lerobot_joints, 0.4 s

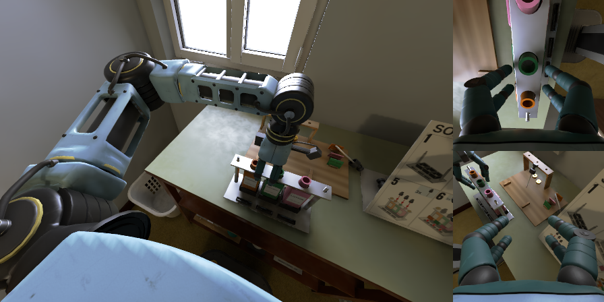R joints 7 52 37 125 -78 99 -111, 398 -305 251, 46 62 -64, 80 -59 0, 60, tips 19 -38 131, 19 38 131, -19 38 131, -19 -38 131. L joints 101 27 -90 111 -79 90 -94, 384 33 141, 1 -1 -100, -100 -4 0, 49, tips 19 33 131, 19 -33 131, -19 -33 131, -19 32 131. Torso joints 573. Base. Camera 122 32 508, 57 28 -77, 44 -90 0
{"right_j1.pos": 6.8, "right_j2.pos": 52.4, "right_j3.pos": 36.8, "right_j4.pos": 125.2, "right_j5.pos": -78.2, "right_j6.pos": 99.5, "right_j7.pos": -111.4, "right_grip.pos": 53, "right_thumb_x.pos": 18.6, "right_thumb_y.pos": -38.1, "right_thumb_z.pos": 130.8, "right_index_x.pos": 18.6, "right_index_y.pos": 37.7, "right_index_z.pos": 131.2, "right_middle_x.pos": -18.6, "right_middle_y.pos": 37.7, "right_middle_z.pos": 131.2, "right_ring_x.pos": -18.6, "right_ring_y.pos": -37.7, "right_ring_z.pos": 131.2, "left_j1.pos": 101.2, "left_j2.pos": 27.2, "left_j3.pos": -90.2, "left_j4.pos": 111.3, "left_j5.pos": -79.3, "left_j6.pos": 90.3, "left_j7.pos": -93.5, "left_grip.pos": 44, "left_thumb_x.pos": 18.6, "left_thumb_y.pos": 32.8, "left_thumb_z.pos": 130.8, "left_index_x.pos": 18.6, "left_index_y.pos": -32.6, "left_index_z.pos": 131.1, "left_middle_x.pos": -18.6, "left_middle_y.pos": -33.0, "left_middle_z.pos": 131.2, "left_ring_x.pos": -18.6, "left_ring_y.pos": 32.5, "left_ring_z.pos": 131.2, "t1.pos": 573.1, "forward.pos": 0.0, "left.pos": 0.0, "turn_left.pos": 0.0}

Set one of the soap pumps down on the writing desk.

{"right_j1.pos": 6.8, "right_j2.pos": 52.4, "right_j3.pos": 36.9, "right_j4.pos": 125.2, "right_j5.pos": -78.2, "right_j6.pos": 99.5, "right_j7.pos": -111.4, "right_grip.pos": 53, "right_thumb_x.pos": 18.6, "right_thumb_y.pos": -38.3, "right_thumb_z.pos": 130.8, "right_index_x.pos": 18.6, "right_index_y.pos": 38.1, "right_index_z.pos": 131.2, "right_middle_x.pos": -18.6, "right_middle_y.pos": 38.1, "right_middle_z.pos": 131.2, "right_ring_x.pos": -18.6, "right_ring_y.pos": -38.1, "right_ring_z.pos": 131.2, "left_j1.pos": 102.4, "left_j2.pos": 27.3, "left_j3.pos": -88.7, "left_j4.pos": 110.7, "left_j5.pos": -77.4, "left_j6.pos": 91.7, "left_j7.pos": -94.0, "left_grip.pos": 47, "left_thumb_x.pos": 18.6, "left_thumb_y.pos": 34.3, "left_thumb_z.pos": 130.8, "left_index_x.pos": 18.6, "left_index_y.pos": -34.5, "left_index_z.pos": 131.1, "left_middle_x.pos": -18.6, "left_middle_y.pos": -34.5, "left_middle_z.pos": 131.2, "left_ring_x.pos": -18.6, "left_ring_y.pos": 34.6, "left_ring_z.pos": 131.2, "t1.pos": 573.1, "forward.pos": -0.1, "left.pos": 0.1, "turn_left.pos": 0.0}
